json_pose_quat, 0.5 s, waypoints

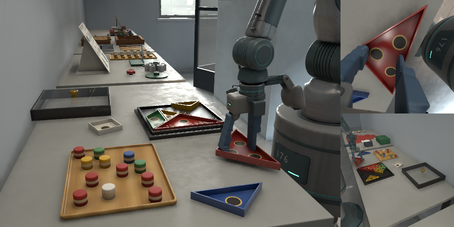R 338 24 28, -5 1 -100, -99 15 5, 66. Base. Camera 854 653 394, -38 -86 -33, -91 41 0
{"arm": {"position": [0.338, 0.024, 0.028], "rotation": [0.019, 0.650, -0.760, -0.020], "gripper": 0.066}, "base": [0.000, 0.000, 0.000]}

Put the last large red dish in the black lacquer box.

{"arm": {"position": [0.335, -0.037, 0.082], "rotation": [0.018, 0.650, -0.760, -0.020], "gripper": 0.070}}
